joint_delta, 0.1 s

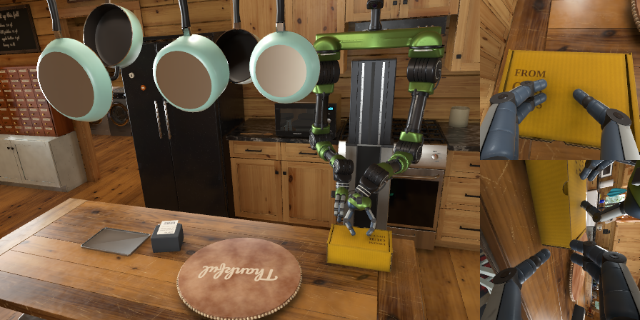R joints -27 -15 107 -10 -72 28, 477 -90 1011, 89 2 -46, 46 0 89, 30, tips 0 -24 145, 12 23 146, -12 23 147. L joints -22 11 85 24 -59 93, 608 7 1027, 55 12 -82, 2 -99 -13, 39, tips 0 29 145, 12 -28 147, -12 -28 147. Torso joints 826. Base. Camera 1911 57 1818, -87 -36 -35, -36 93 -7

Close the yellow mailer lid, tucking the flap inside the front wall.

R524490513506501475501t500500500i500500500m500500500 L500500492501509496502t500501500i500500500m500500501 B500500500
